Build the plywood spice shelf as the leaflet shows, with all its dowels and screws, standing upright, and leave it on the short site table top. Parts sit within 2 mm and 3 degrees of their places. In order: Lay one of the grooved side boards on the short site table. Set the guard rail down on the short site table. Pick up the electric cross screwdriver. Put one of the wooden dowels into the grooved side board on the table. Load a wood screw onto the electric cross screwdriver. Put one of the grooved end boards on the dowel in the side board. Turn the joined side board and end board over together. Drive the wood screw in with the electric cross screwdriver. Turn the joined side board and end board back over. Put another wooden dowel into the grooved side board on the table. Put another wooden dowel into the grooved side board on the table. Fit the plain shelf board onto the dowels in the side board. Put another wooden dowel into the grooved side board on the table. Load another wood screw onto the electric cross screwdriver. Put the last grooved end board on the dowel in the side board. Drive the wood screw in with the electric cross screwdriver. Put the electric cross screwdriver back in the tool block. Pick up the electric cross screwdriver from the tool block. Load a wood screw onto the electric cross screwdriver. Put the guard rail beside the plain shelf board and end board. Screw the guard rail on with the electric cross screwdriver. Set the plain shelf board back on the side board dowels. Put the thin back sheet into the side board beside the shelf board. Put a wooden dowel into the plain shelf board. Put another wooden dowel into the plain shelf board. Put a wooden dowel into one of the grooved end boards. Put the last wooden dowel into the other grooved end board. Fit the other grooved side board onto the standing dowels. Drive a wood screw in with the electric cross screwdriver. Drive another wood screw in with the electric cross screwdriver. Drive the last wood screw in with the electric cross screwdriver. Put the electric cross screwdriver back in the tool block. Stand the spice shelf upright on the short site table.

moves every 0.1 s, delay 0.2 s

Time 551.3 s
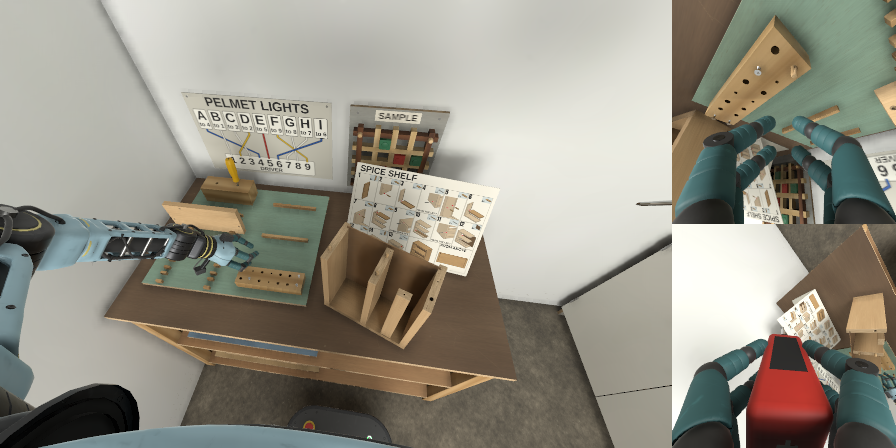C552 R610546297508578562428548450033t520477630i519526630m481523630r481475631e626559213 L432674358546582535439500580016t518516631i519484631m481484631r481516631e397568293 E508552

L499506498
hold
hold
hold
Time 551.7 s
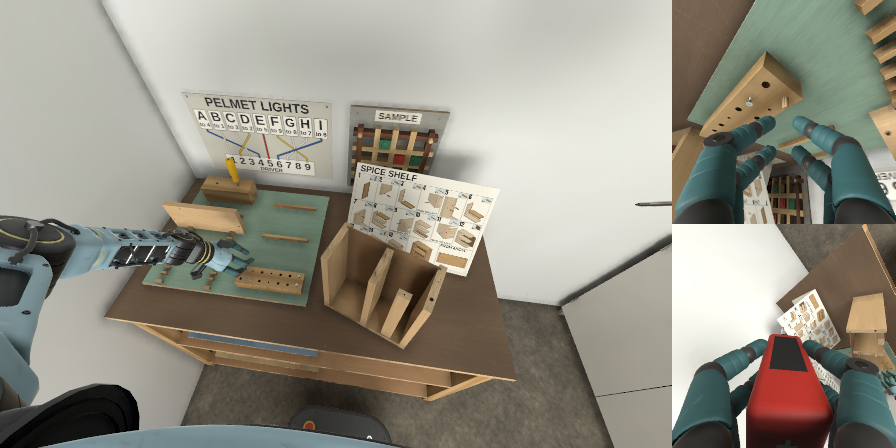C552 R610547297508578562428548449033t520477630i519526630m481523630r481475631e626559213 L429681357544584533439500580016t518516631i519484631m481484631r481516631e400574293 E508552

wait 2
L500500500
hold
Rt498536481i501446454m501449460r501555455
hold
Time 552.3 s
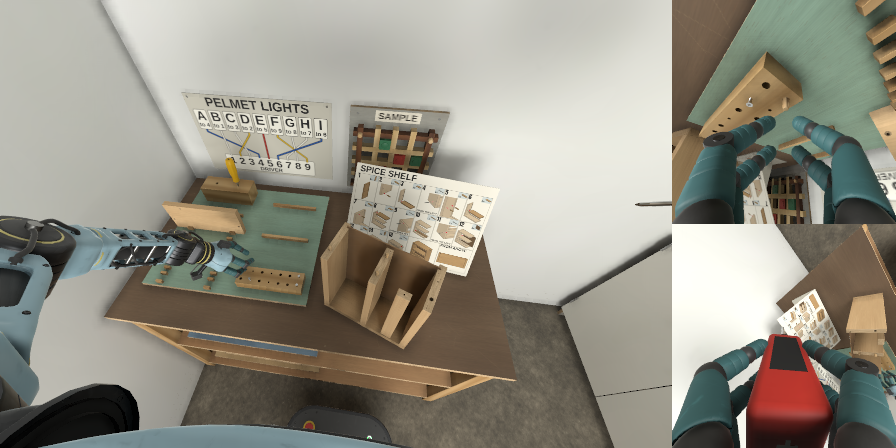C552 R610547297508578562428548449033t520477630i519526630m481523630r481475631e626559213 L429681357543584533439500579016t518516631i519484631m481484631r481516631e399573293 E508552

hold
L499505499
L498511500500500501500
L499515500
L499514499
